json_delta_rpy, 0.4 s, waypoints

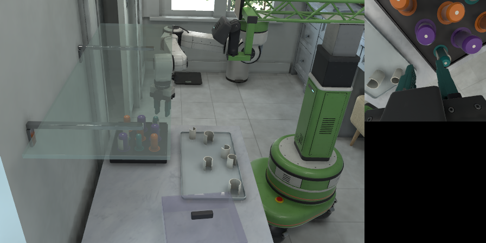R 730 269 154, 0 1 -100, 90 -43 0, 38. Base. Camera 679 1599 929, -2 -85 -53, -100 1 3

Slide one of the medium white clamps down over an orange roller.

{"arm": {"position": {"x": -113.7, "y": 118.6, "z": -25.2}, "rotation": {"roll": 0.1, "pitch": 0.2, "yaw": 16.1}, "grip": 0.53}, "base": {"forward": 0.0, "left": -0.1, "turn_left": 0.0}}
